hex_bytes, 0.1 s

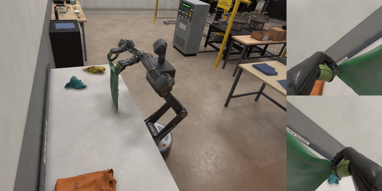R -226 766 1586, -40 90 -15, -85 -43 -31, 2, tips 16 43 122, 21 60 126, 4 60 126, -12 52 122, -28 55 109. L -138 751 1354, -40 90 -15, 85 43 31, 0, tips 19 -44 122, 22 -61 126, 4 -57 124, -12 -54 122, -28 -55 109. Base. Camera 2001, 5 58 81, 100 -8 0

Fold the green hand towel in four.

80181E8728327FD800FFF7FD8187FD8008008008008008008008008007FE7E88008027E58787CE8047FDFFF800800800800800800800800800800800800800800800800800800
